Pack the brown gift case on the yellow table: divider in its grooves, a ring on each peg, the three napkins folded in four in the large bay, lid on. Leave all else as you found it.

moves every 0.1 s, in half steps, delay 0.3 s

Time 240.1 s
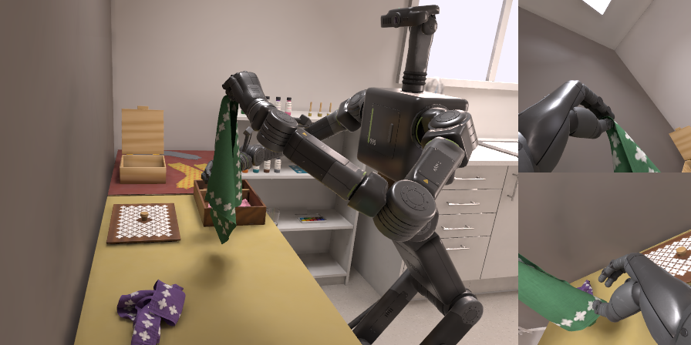C516 R476595551510525404401500490032t515523624i524570625m506570626r490540566l478539560e541578662 L486524517452524584512597479000t514460625i523452625m505451626r490457556l478458551e574568449

R495506491e464446480 L503492501
Re485478491
R503500498
hold
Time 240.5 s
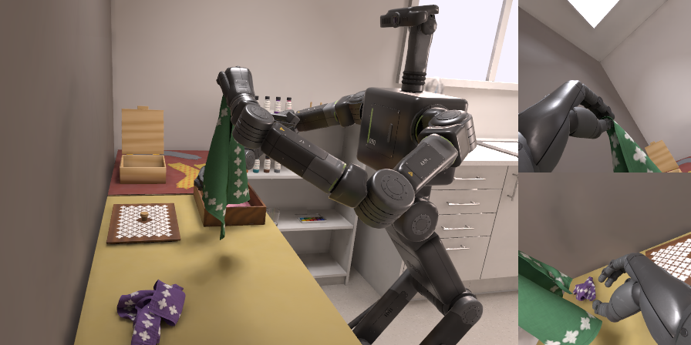C516 R473598547516525404401500484032t515523624i524571625m506570626r490540566l478539560e529562658 L486522517471524593507597477000t514460625i523452625m505451626r490457556l478458551e568564453

hold
hold
hold
hold
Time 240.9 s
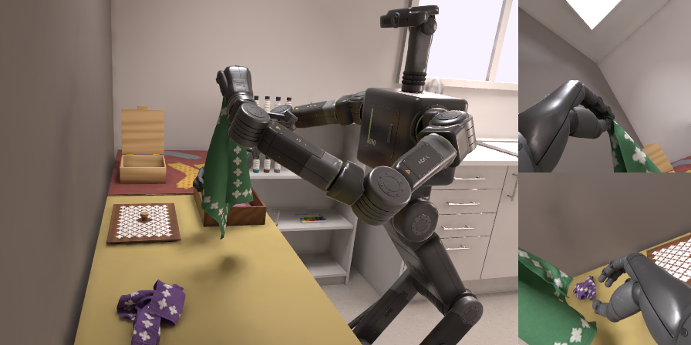C516 R473598547516525405401500483032t515523624i524571625m506570626r490540566l478539560e529561658 L486522517471524593507597477000t514460625i523452625m505451626r490457556l478458551e568565453

hold
hold
hold
hold
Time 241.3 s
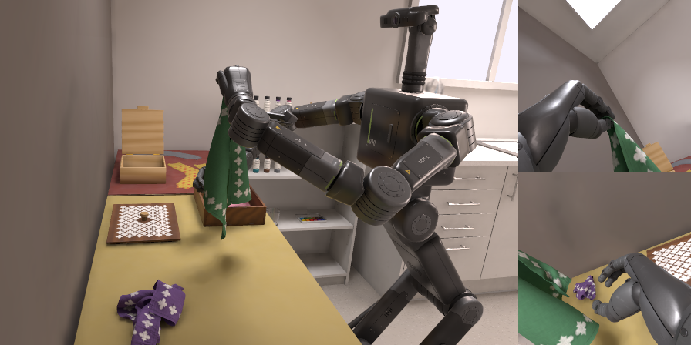C516 R473598547516525405401500483032t515523624i524571625m506570626r490540566l478539560e529561658 L486522517471524593507597477000t514460625i523452625m505451626r490457556l478458551e568565453

hold
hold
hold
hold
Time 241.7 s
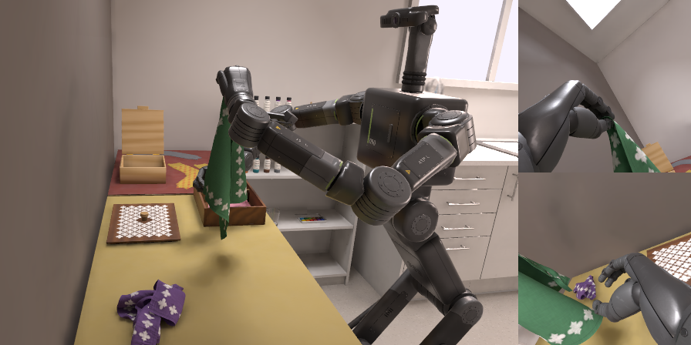C516 R473598547516525405401500483032t515523624i524571625m506570626r490540566l478539560e529561658 L486522517471524593507597477000t514460625i523452625m505451626r490457556l478458551e568565453

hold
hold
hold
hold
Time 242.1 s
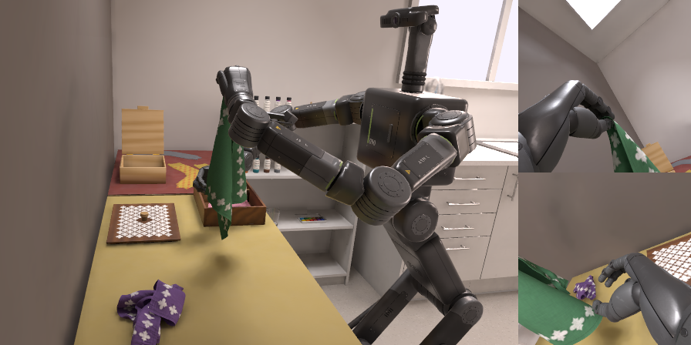C516 R473598547516525405401500483032t515523624i524571625m506570626r490540566l478539560e529561658 L486522517471524593507597477000t514460625i523452625m505451626r490457556l478458551e568565453

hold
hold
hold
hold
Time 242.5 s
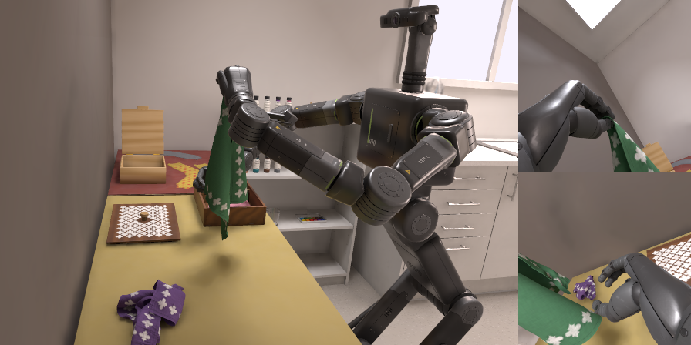C516 R473598547516525405401500483032t515523624i524571625m506570626r490540566l478539560e529561658 L486522517471524593507597477000t514460625i523452625m505451626r490457556l478458551e568565453

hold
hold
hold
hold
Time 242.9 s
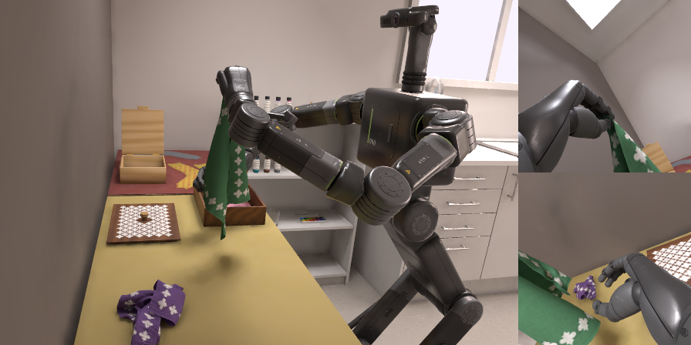C516 R473598547516525405401500483032t515523624i524571625m506570626r490540566l478539560e529561658 L486522517471524593507597477000t514460625i523452625m505451626r490457556l478458551e568565453

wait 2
R508484483t500501500i500499500m500499499
R516472465t500506499i500498500m500497499l501500499
R521464450501498502500t500503500m500497500l501500500
R520464448t500503500m500499500
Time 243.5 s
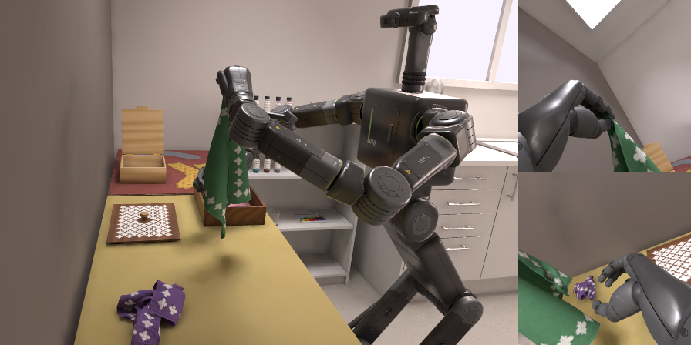C516 R473598546516526405401500483032t515523624i524570625m506570626r490540566l478539560e529562658 L486522517471524593507597477000t514460625i523452625m505451626r490457556l478458551e568565453

R518460445t501508498i500496499m500496499r500500498l500501498
R514470449500502500500t500501500i500499500m500499500r499500500l500501500
R511484453t500505499i500497500m500497499r500500499l500500499
R511496456t499495501i500500501m500502501r500500501l500499501
